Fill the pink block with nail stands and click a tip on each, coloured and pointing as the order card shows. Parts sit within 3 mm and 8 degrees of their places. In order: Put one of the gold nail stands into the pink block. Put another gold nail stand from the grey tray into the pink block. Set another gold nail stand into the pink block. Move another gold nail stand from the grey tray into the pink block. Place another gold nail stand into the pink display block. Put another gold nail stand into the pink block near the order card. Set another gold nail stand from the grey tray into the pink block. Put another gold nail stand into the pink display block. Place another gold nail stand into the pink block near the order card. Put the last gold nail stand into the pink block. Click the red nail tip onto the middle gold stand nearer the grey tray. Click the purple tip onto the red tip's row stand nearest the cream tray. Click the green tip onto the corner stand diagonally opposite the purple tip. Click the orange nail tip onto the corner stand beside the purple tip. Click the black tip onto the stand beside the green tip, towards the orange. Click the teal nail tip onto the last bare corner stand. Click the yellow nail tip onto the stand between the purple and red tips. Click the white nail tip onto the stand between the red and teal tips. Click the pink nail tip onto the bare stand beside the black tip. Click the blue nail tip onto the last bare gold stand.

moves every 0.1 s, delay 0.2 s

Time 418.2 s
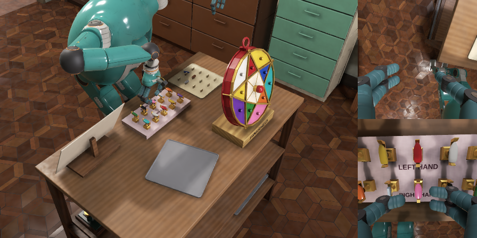C543 R476751557500600500445500416048t500468633i512533636m488533635e415677519 L552717694500600500452500412060t500539645i512462646m488462646e520678759

R530495549496466501500e567488516
R532500552497466500500e569491524
R531504553497466500500e567495530
R531505554497466499500t500499500e564498537
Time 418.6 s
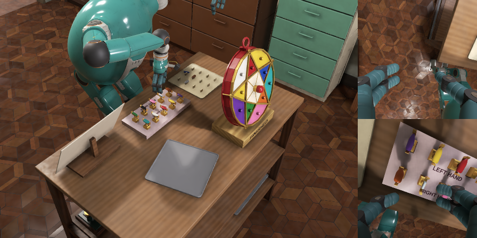C543 R488748575499600494490494401059t500462637i512538639m488538638e443673525 L552718694500600500452500412060t500539645i512462646m488462646e520678759

R531507554497467499500e558500540
R531510553497467498500
R531512552497466497500
R529515550498467497500
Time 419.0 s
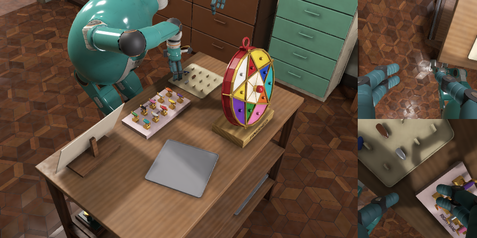C543 R504751601505599489546488412060t500461637i512538639m488538638e470673542 L552718694500600500452500412060t500539645i512462646m488462646e520678759

R524517543498469497500
R519517534498473497500e521510528
R512515521499480498500
R506511509500487498500
